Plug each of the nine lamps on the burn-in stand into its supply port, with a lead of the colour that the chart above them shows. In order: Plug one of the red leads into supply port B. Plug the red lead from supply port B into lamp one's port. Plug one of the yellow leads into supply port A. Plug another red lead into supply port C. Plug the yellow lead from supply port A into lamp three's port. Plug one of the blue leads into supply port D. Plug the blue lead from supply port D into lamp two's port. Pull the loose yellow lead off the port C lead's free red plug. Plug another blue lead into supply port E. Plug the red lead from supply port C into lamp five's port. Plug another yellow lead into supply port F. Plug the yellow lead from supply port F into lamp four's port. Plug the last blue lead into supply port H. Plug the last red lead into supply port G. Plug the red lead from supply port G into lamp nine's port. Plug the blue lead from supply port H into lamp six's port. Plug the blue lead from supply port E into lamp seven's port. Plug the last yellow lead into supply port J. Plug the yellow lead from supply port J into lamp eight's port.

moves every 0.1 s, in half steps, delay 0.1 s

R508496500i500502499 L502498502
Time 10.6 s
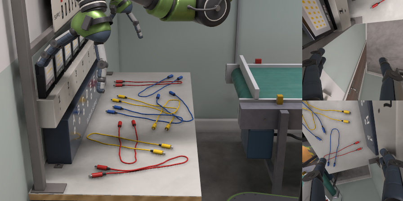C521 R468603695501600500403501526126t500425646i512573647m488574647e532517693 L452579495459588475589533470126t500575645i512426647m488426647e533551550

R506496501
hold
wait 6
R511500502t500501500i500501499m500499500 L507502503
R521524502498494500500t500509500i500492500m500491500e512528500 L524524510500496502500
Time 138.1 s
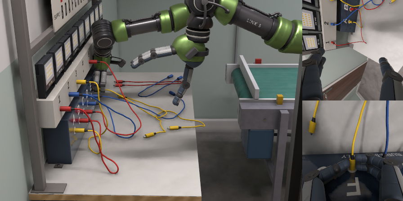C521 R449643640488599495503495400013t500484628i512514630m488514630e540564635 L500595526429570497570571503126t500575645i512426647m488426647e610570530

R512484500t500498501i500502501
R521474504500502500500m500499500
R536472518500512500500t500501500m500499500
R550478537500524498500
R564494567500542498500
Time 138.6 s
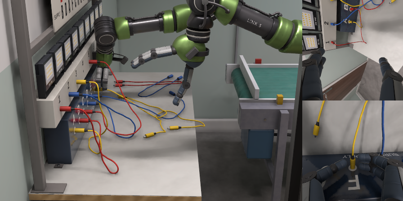C521 R452640641488599495501495400024t500479630i512520631m488519631e544566635 L500595526429570497570571503126t500575645i512426647m488426647e610570530

R574512588501556496500
R573530596501564494500
R564542590501562494500
R543550567501552494500
R525548544501538496500
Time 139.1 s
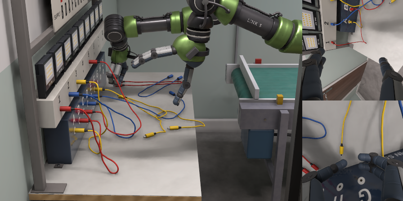C521 R466643659490599499463495407023t500480630i512520631m488519631e550569640 L500595526429570497570571503126t500575645i512426647m488426647e610570530

R510532521500522498500
R503514507500510500500
hold
hold
hold
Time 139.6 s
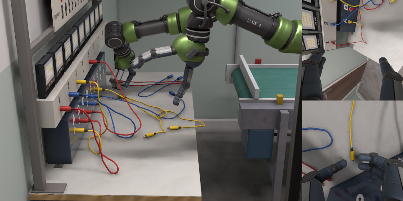C521 R469650664491600501447496415023t500480630i512520631m488519631e547568642 L500595526429570497570571503126t500575645i512426647m488426647e610570530

R502512500
R502526500
R502536500502500500500
R502536500
R502532500
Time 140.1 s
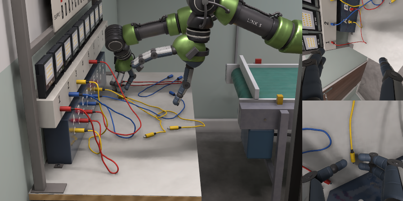C521 R469653664492600501447496415023t500480630i512520631m488519631e545567642 L500595526429570497570571503126t500575645i512426647m488426647e610570530

R502526500
R502522500
R502520500t500505500i500495500m500496500
R502518500m500495500
R502514502t500505500i500494500m500495500
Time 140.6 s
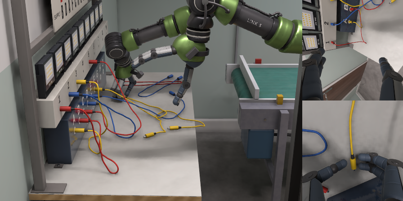C521 R469660664492600502447497415021t500481630i512519631m488518631e542565643 L500595526429570497570571503126t500575645i512426647m488426647e610570530

Rt500505500i500494500m500495500
Ri500494500m500495500
R499512496t500504501i500495500m500495500
Ri500495500m500499500
Rt500499501i500495500m500501500
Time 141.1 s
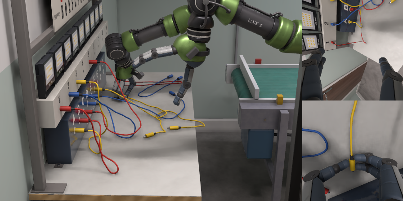C521 R470660665492600502447498415009t500485629i512511631m488511631e541565643 L501595526429570497570571503126t500575645i512426647m488426647e610570530

Rt500502499i500498498m500497498
Rt500509495i500494496m500492496
Rt500515491i500490493m500488493
Rt500515492i500490494m500489494
Rm500489494
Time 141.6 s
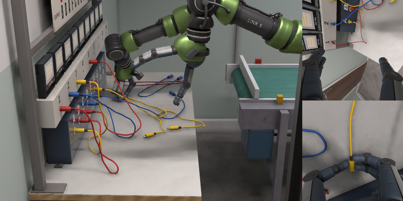C521 R469661665492600502447498415005t500486626i512508629m488509629e541565643 L500595526429570497570571503126t500575645i512426647m488426647e610570530

R502506498i500490495
R502504498
R502500498
R502492498
R503480495500498500500
R509462492
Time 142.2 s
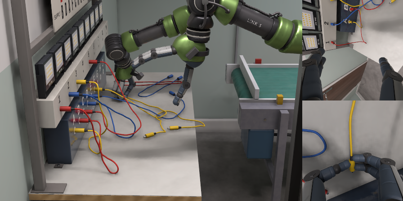C521 R469660665492600502447497415004t500487626i512508629m488509630e541565643 L500595526429570497570571503126t500575645i512426647m488426647e610570530

R523434483500492500500
R536404473500486500500
R545382457498478500500
R546372440498472500500
R531380415498468500500
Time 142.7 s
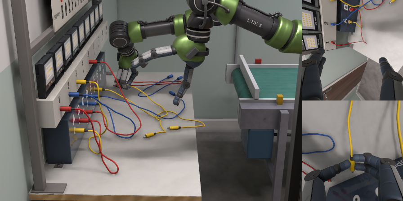C521 R474645660491600501454497411004t500488626i512508630m488510630e555571641 L500595526429570497570571503126t500575645i512426647m488426647e610570530

R508396391500468498500
R482420371500468498500
R463438358498470498500
R454450354498470498500
R454454352498470498500
